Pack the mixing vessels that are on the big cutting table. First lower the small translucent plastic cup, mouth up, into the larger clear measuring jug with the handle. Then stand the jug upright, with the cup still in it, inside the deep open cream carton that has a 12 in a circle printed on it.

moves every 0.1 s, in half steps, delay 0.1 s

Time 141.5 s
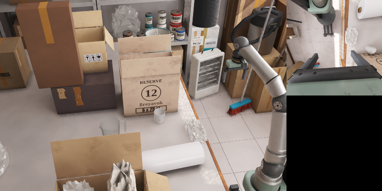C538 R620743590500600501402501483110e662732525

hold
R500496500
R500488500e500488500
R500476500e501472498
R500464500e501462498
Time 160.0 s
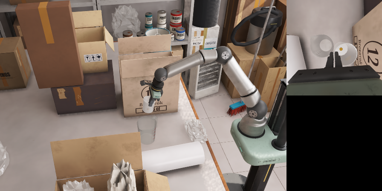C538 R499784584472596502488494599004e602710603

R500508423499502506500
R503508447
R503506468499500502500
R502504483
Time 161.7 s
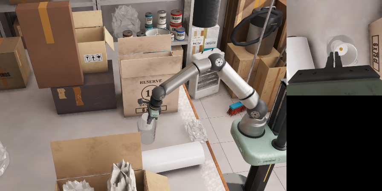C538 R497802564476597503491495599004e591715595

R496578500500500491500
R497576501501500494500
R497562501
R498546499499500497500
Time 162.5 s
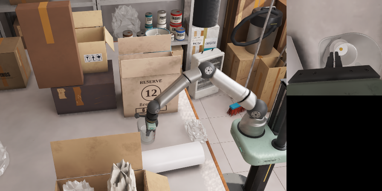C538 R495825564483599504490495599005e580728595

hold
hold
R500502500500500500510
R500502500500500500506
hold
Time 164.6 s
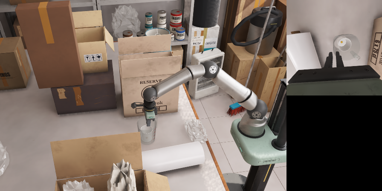C538 R497796557495600506487493599010e582723587

hold
hold
R501500503
hold
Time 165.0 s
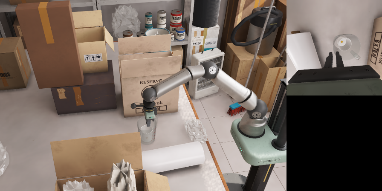C538 R497796557496600507487493599010e582723587

R500512500500500500520
R499532502
R498550504
R498558504e489520512
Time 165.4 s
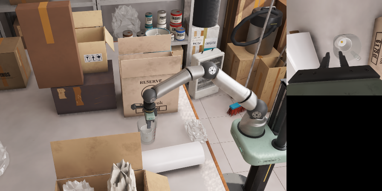C538 R497799557496600507487493599030e581724587

R499554502497500501500
R499540502
R500524500
R500510500
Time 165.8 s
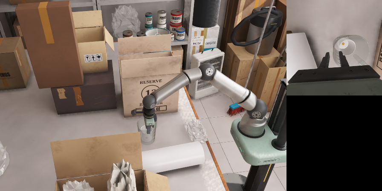C538 R496810558496600506487494599030e579728589

hold
hold
hold
R500500500500500500476
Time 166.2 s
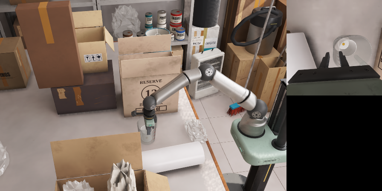C538 R496812558496600506487494599030e579728589

hold
hold
R500500500500500500497
hold
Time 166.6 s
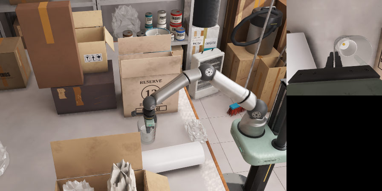C538 R496812558496600506487494599004e579728589

hold
R500500500500500500507
hold
hold
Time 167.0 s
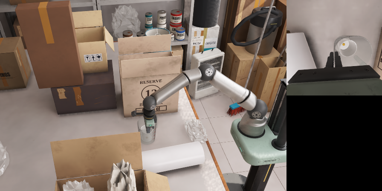C538 R496812558496600506487493599004e579728589

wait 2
R510486503500498500505
R520468506500496500500
R528448510500494500500
R535434514501492498500
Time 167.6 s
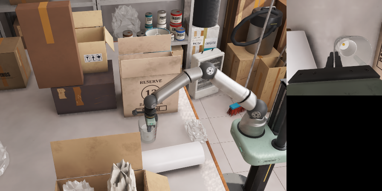C538 R498809558495600506485494599004e581725590

R548418521501488498500e555446520
R559406525502486501500e569440523
R566402528502486501500e577436521
R568402529501484498500
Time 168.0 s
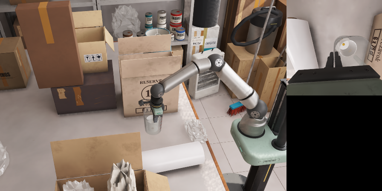C538 R509792563495600505477494597004e593714595

R572404531501482498500
R574408535501482498500
R576412536500482500500
R579414539500482500500
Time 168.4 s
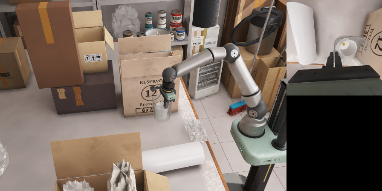C538 R524771569495600505465494593004e612700596

R582414541501482498500e602456475
R582416541501482498500
R582426541501482498500e600462410
R583430539503482499500
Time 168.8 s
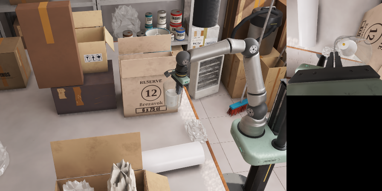C538 R542752578494600503452495588004e635690590

R580430540503480499500
R580430542503480499500e543502355
R582428546502480501500e533510400
R585424549500480500500e529510436
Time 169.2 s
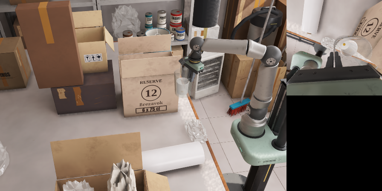C538 R560737587495600503440495580004e649687558

R583424557500478500500
R577428568502476501500
R567436583502474501500
R554444594502472501500
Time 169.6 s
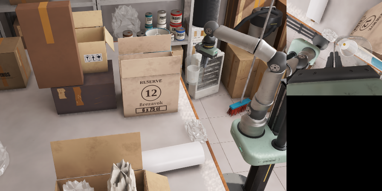C538 R578722598494600501428494569004e654688550

R535456609500472500500
R517470618500472500500
R496486622502472501500
R480498619502474501500
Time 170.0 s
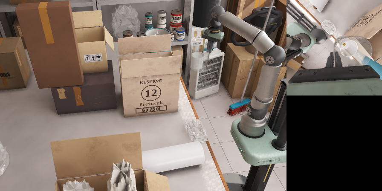C538 R586712621493600500415494552004e652686564

R469508606501478503500
R464514594501482503500
R469514572502486501500e477516578
R477510549502490501500
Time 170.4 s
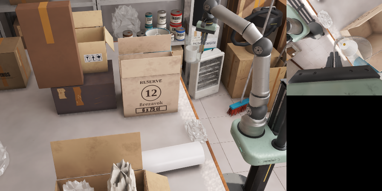C538 R581713645493600499407494536004e645688587

R487504525
R494502508
hold
hold
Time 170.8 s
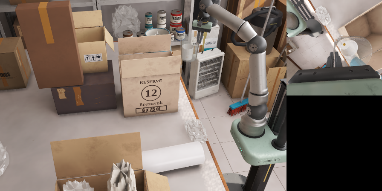C538 R577715652493600499405494531004e643690595

R477498501
R450502505501500503500
R424510512
R409514513499498502500
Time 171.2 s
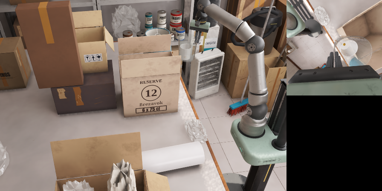C538 R572715653492600499405493532004e640691599

R399524515
R397536516
R404548515
R411558514
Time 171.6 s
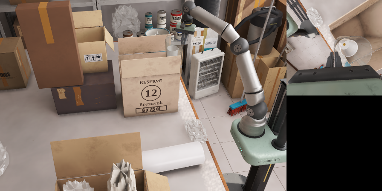C538 R551721656492600499405493531004e623701611

R423570513
R433582512
R446590512501500503500
R455596512
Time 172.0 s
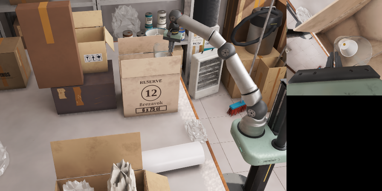C538 R533736659492600499405493531004e610711616

R462598512
R463600510
R467600507
R471600507e489526521
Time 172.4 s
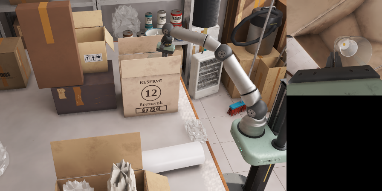C538 R524759662492600499405492531004e607715619

R478604504e491524525
R481606501
R488604498
R490604497
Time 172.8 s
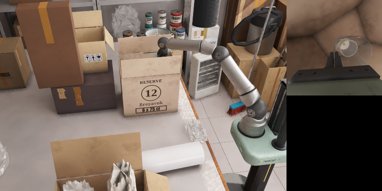C538 R518782663492600499405492531004e605721624

R492592498
R495578497
R496554498
R498536499
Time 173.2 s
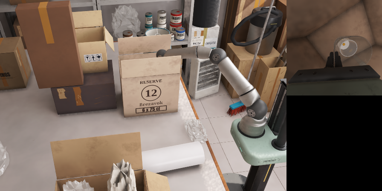C538 R517803662492600499405492531004e602726626

R498524499
R498520499
R498510499
hold
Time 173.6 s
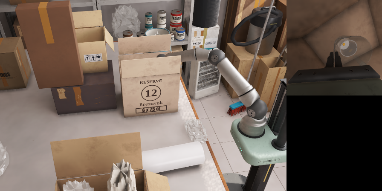C538 R516810662492600499405492531004e601728627

hold
R500500500500500500526
hold
hold
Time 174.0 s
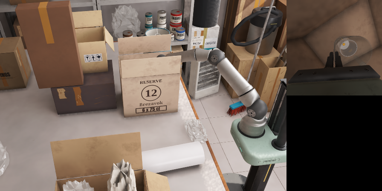C538 R516810662492600499405492531019e601728627

hold
R500498500
R503482499
R504466500
R508448502
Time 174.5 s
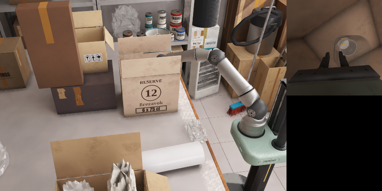C538 R516809662492600499405492531030e601727627

R509434505
R510414512
R510396519
R509388521
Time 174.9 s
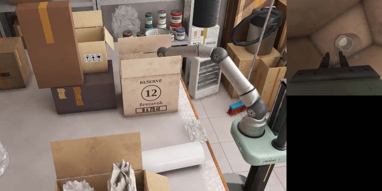C538 R518794663491600499405492531030e604723625

R507384517502500501500
R503384506505500507500
R500384496508500511500
R499382486510500515500
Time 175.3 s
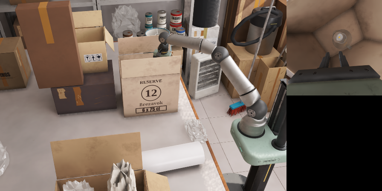C538 R520769666489599501405489531030e605719622

R494386477511500517500
R496390473512500520500
R496398473512500520500
R496422478509500514500
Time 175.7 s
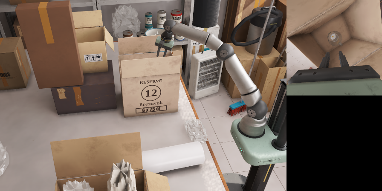C538 R519743662476597509408475529030e609711615

R497446485506500510500
R498474495
hold
hold
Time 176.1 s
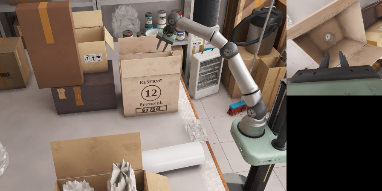C538 R519730658469594514410466528030e612707611

hold
hold
hold
hold
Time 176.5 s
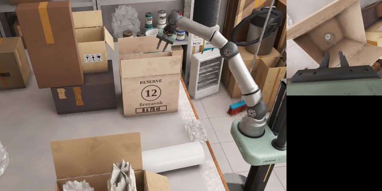C538 R519730659469594514410466528030e612707611

hold
hold
hold
hold
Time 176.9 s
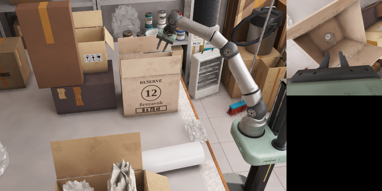C538 R519730659469594514410466528030e612707611

hold
hold
hold
hold
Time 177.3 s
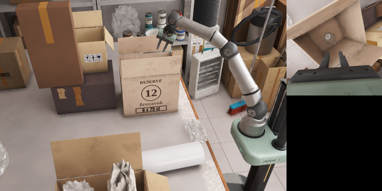C538 R519730659469594514410466528030e612707611

done
